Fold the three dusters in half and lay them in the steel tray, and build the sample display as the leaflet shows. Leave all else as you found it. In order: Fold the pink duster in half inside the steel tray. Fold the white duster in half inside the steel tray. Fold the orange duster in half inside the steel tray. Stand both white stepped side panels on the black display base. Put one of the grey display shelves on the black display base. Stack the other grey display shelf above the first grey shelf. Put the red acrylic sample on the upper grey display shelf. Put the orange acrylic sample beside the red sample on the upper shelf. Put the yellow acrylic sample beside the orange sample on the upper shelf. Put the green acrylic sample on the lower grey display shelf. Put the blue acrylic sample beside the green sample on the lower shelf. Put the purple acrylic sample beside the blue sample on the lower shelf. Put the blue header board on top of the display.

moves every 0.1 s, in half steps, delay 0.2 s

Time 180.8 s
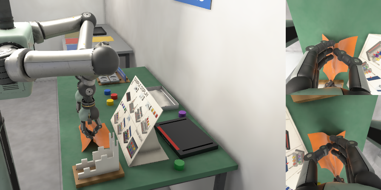C525 R440675518500600500404500472000t500488643i523499646m500505647r477499645e467568460 L424675565500600500596500528000t500509643i523495645m500491646r477495645e423565627

R498454501 L497452499
R498452501 L497452499
R498452501 L497452499
R499454503 L497454499
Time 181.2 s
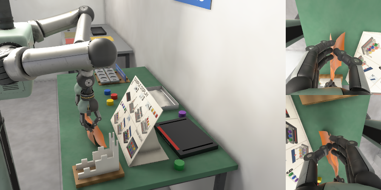C525 R440665518500600500404500472000t500488643i523499646m500505647r477499645e466561459 L424665565500600500596500528000t500509643i523495645m500491646r477495645e420557628

R498460501 L498458501
R498464501 L498464501
R498474501 L497474499
R497484499 L497484499
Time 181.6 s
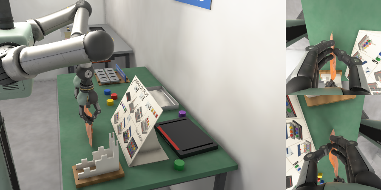C525 R440655518500600500404500472000t500489643i523499646m500504647r477499645e464554457 L424655565500600500596500528000t500509643i523495645m500491646r477495645e417550629

L497492499
hold
R498498501 L498498501
R498498501
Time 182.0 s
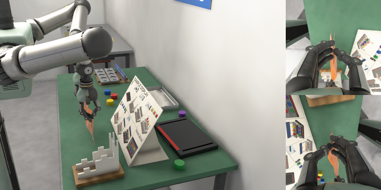C525 R440652518500600500404500472000t500489643i523499646m500504647r477499645e463552456 L424652565500600500596500528000t500509643i523495645m500491646r477495645e416548630

hold
hold
hold
hold
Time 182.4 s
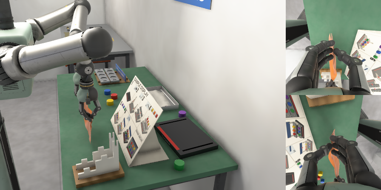C525 R440652518500600500404500472000t500489643i523499646m500504647r477499645e463552456 L424652565500600500596500528000t500509643i523495645m500491646r477495645e416548630

hold
hold
hold
hold
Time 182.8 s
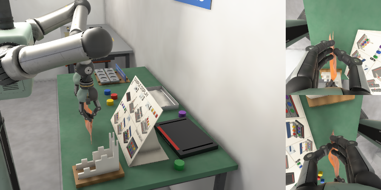C525 R440652518500600500404500472000t500489643i523499646m500504647r477499645e463552456 L424652565500600500596500528000t500509643i523495645m500491646r477495645e416548630

hold
hold
hold
hold
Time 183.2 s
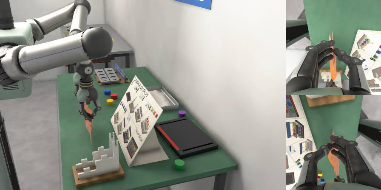C525 R440652518500600500404500472000t500489643i523499646m500504647r477499645e463552456 L424652565500600500596500528000t500509643i523495645m500491646r477495645e416548630

Rt500503499
hold
hold
hold
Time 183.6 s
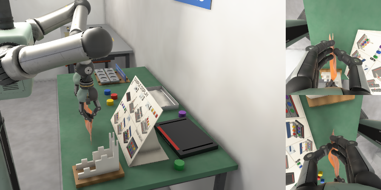C525 R440652518500600500404500472000t500489643i523499646m500504647r477499645e463552456 L424652565500600500596500528000t500509643i523495645m500491646r477495645e416548630

hold
hold
hold
hold
hold
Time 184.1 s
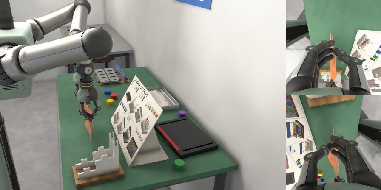C525 R440652518500600500404500472000t500489643i523499646m500504647r477499645e463552456 L424652565500600500596500528000t500509643i523495645m500491646r477495645e416548630

hold
hold
hold
hold
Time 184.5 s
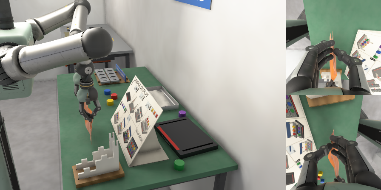C525 R440652518500600500404500472000t500489643i523499646m500504647r477499645e463552456 L424652565500600500596500528000t500509643i523495645m500491646r477495645e416548630

hold
hold
hold
hold
